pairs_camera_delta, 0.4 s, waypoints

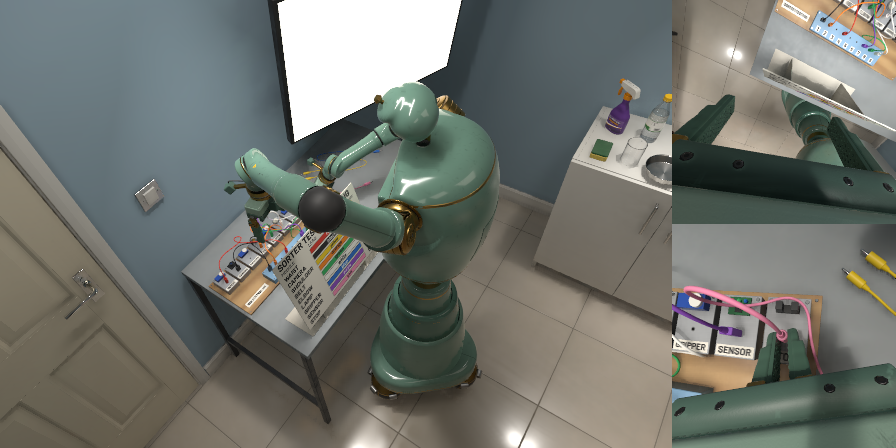R -98 -134 1989, -46 41 79, 32 -75 58, 10. L -178 -4 1313, 10 64 77, 39 -73 56, 110. Base. Camera 1487, -10 -63 -77

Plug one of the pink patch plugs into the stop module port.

R: position x=+0 y=+0 z=+0 rotation rx=-0.4 ry=+0.3 rz=-0.2 grip=+12 | L: position x=-1 y=+0 z=+1 rotation rx=+0.0 ry=+0.0 rz=+0.0 | base forward=+0 left=+0 turn_left=+0.0
